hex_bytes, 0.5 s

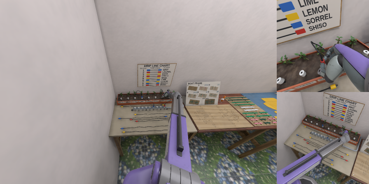R 298 780 849, -69 68 24, 45 15 88, 0, tips 17 37 104, 19 60 103, 7 32 69, -8 28 63, -17 31 55. Base. Camera 893, 0 65 76, 100 0 0

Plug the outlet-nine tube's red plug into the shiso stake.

797810878800800800FF47FD80F7F88008008008008008008008008007FA7FF80E800800800
